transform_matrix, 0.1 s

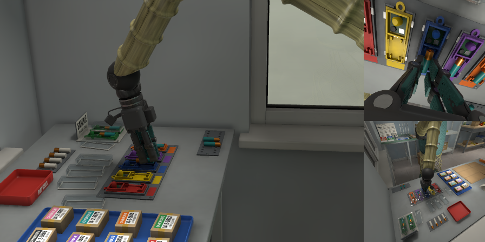R 771 -363 48, -22 -5 -97, 18 -98 1, 13. Base. Camera 188 883 655, 34 -87 -35, -94 -35 -4
matrix: 0.958 0.179 -0.225 0.771 0.173 -0.984 -0.047 -0.363 -0.230 0.006 -0.973 0.048; gripper: 0.013
base: 0.000 0.000 0.000

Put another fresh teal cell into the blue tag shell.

matrix: 0.956 0.179 -0.232 0.771 0.174 -0.984 -0.044 -0.362 -0.236 0.002 -0.972 0.043; gripper: 0.000
